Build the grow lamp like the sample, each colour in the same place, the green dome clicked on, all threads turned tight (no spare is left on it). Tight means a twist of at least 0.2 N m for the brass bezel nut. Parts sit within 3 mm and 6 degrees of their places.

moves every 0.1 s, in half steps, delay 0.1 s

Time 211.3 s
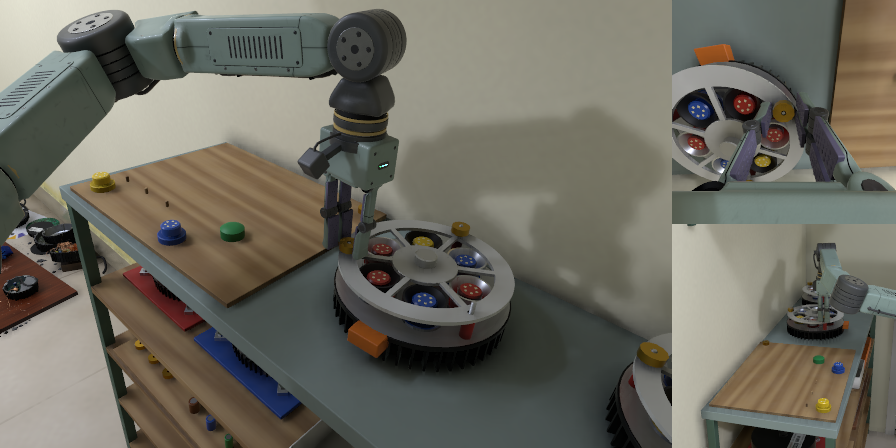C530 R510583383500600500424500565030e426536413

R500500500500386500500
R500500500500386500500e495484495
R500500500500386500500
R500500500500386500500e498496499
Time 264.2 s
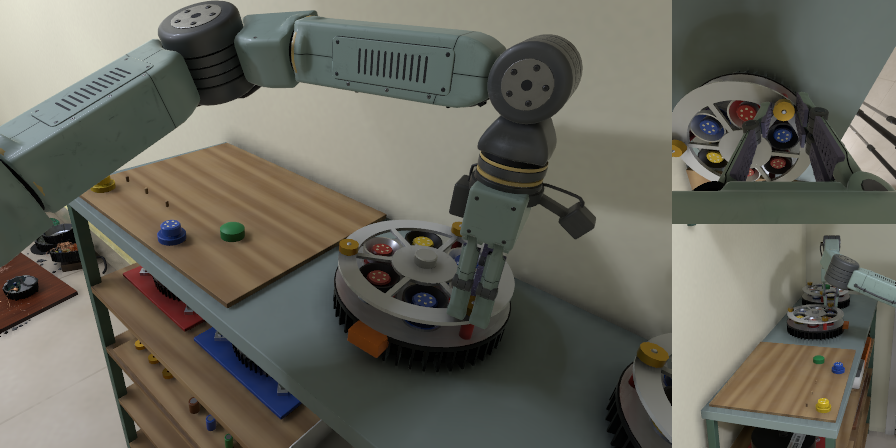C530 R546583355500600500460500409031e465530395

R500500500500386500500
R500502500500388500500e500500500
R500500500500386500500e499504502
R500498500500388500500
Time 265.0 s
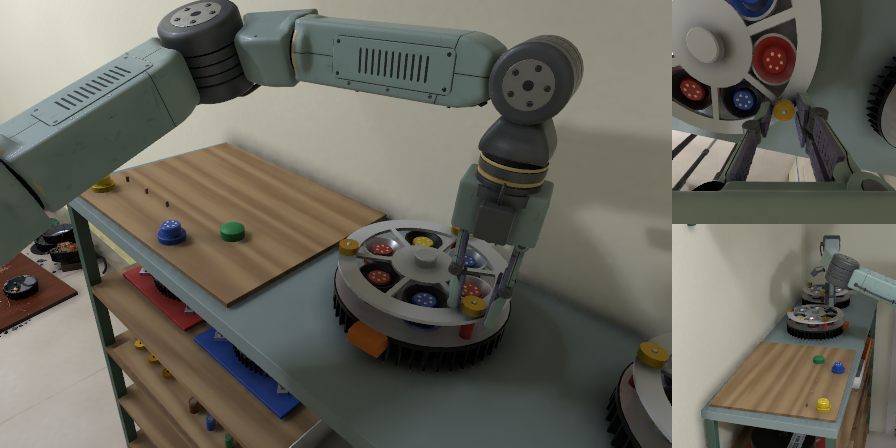C530 R546583355500600500597500476031e465529395

R500498500500386500500e502506501
R500500498500386500500
R500502500500394500500
R500500500500434500500
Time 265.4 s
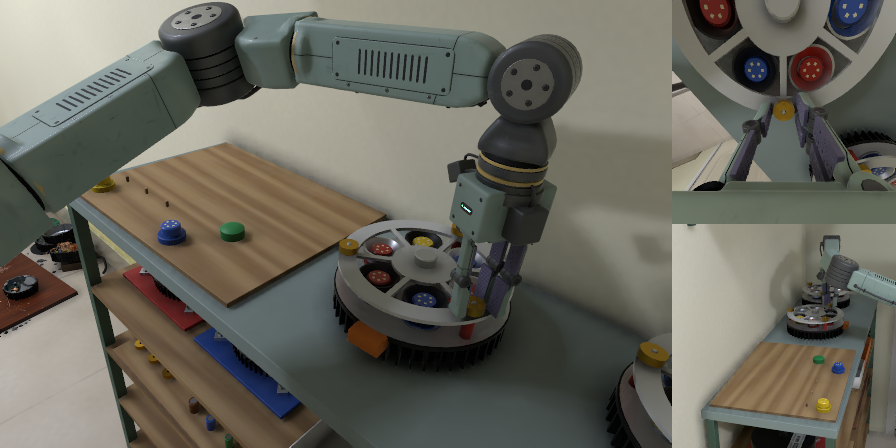C530 R546583355500600500589500546031e465529395

R500500500500474500500
hold
R500500500
R500500500500508500492
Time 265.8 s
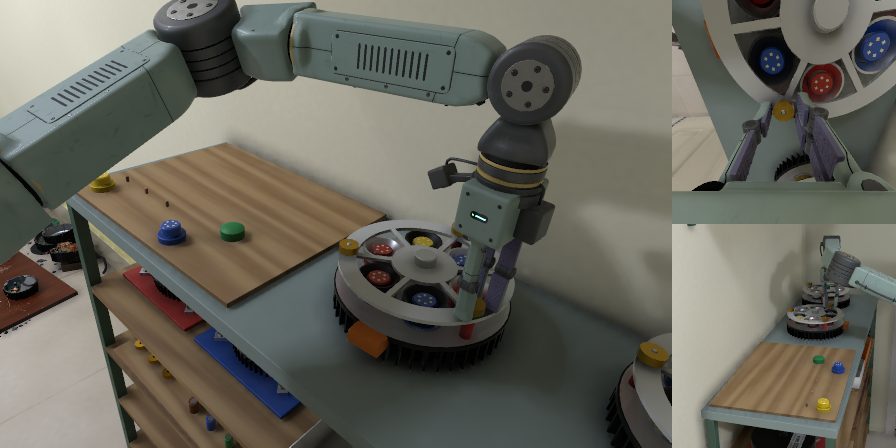C530 R546584355500600500571500570031e464527394

R500500500500546500500
R500500500500588500500
R500500500500610500500
R500500500500612500497
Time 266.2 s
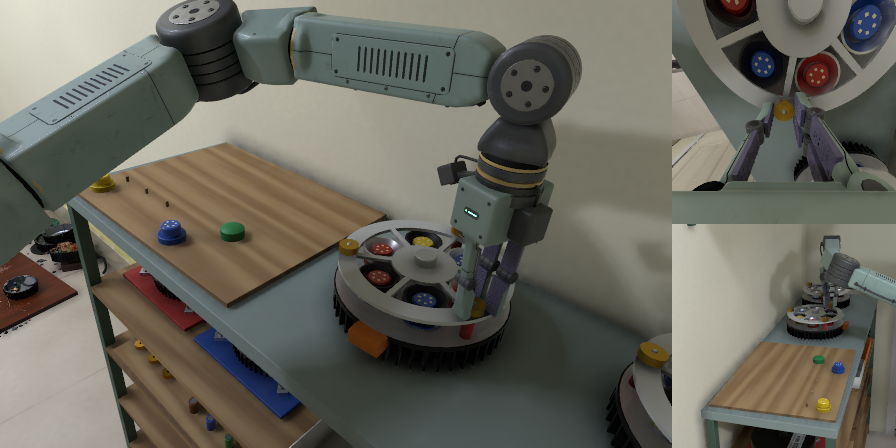C530 R546583355500600500590500545025e464529395

R500500500500612500497
R500500502500612500500
R500500502500612500500e508530506
R500500502500612500500
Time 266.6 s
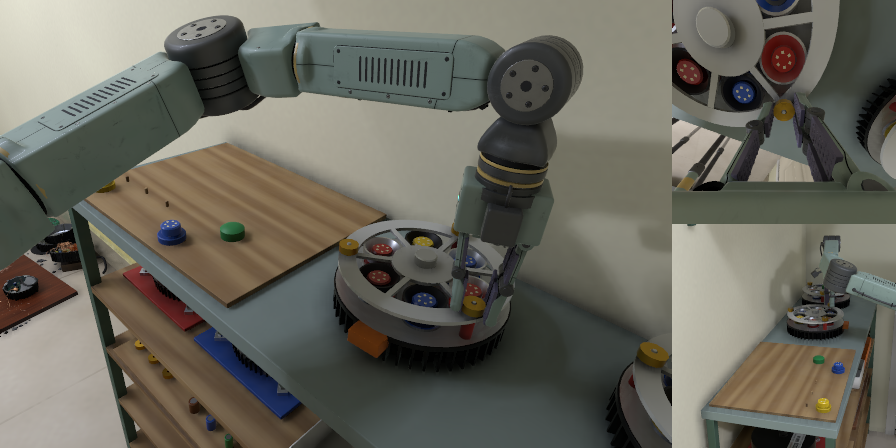C530 R546583355500600500593500464024e466534396

R500500500500612500500
R500500500500612500500
R500500500500614500500
R500500502500614500500
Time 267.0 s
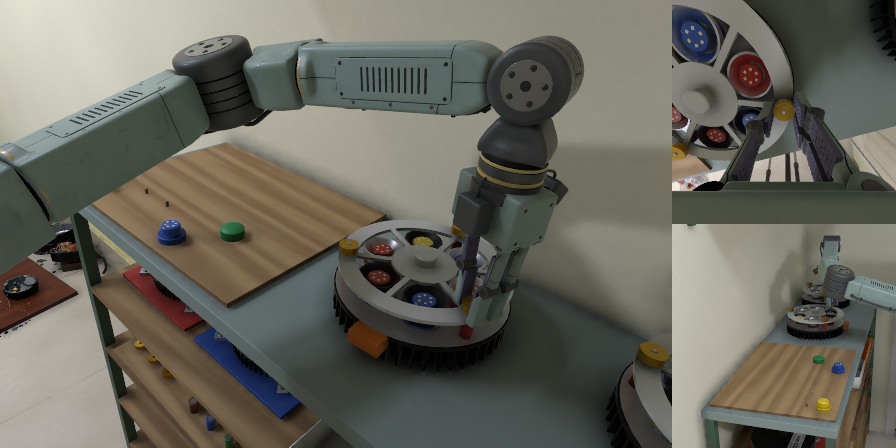C530 R546584355500600500538500408024e467539397

R500500500500612500500e498498500
R500500500500612500500
R500500500498612500500
R500500500498614500500
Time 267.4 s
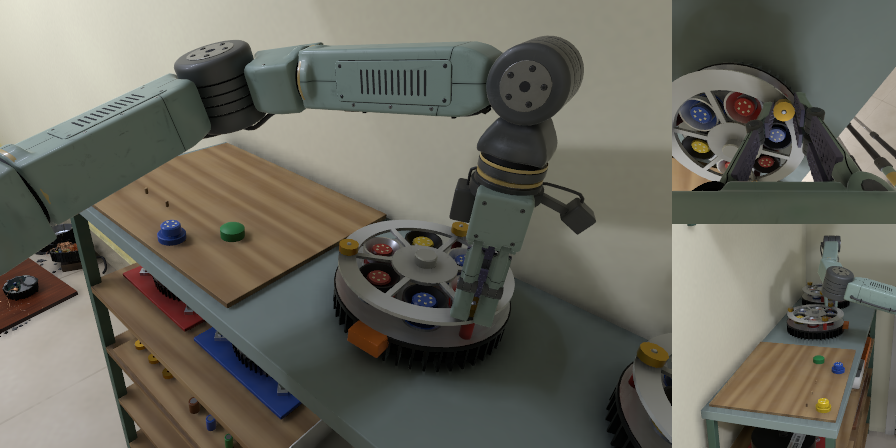C530 R546584355500600500458500409024e467540397

R500500500500612500500e496488499
R500500500500610500500
R500500500500614500500
R500500500500612500500
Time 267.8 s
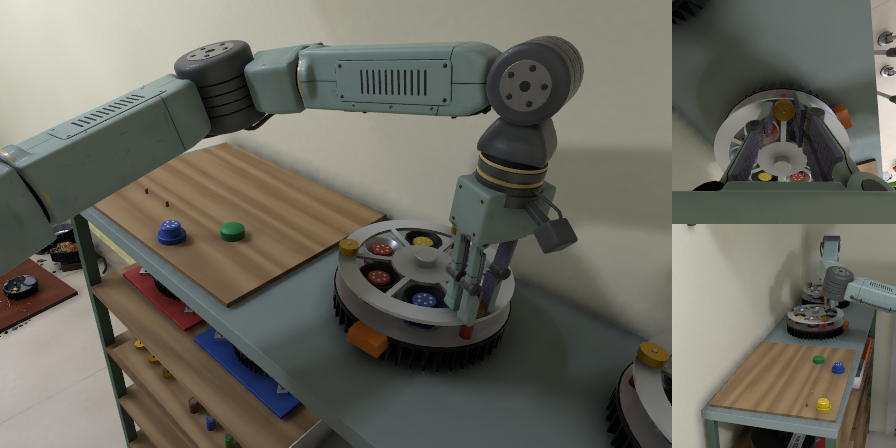C530 R546584355500600500405500469024e467540397

R500500500500614500500e498488499
R500500500500614500500
R500500500500614500500
R500500500500614500500e500510502
